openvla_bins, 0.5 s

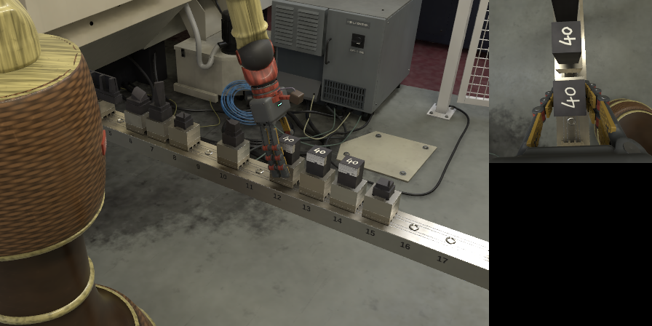R 102 0 1327, 28 89 36, -55 45 -70, 55. Base. Camera 1378, 0 -84 -55

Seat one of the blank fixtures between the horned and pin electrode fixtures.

101 58 103 128 128 128 86 128 128 128
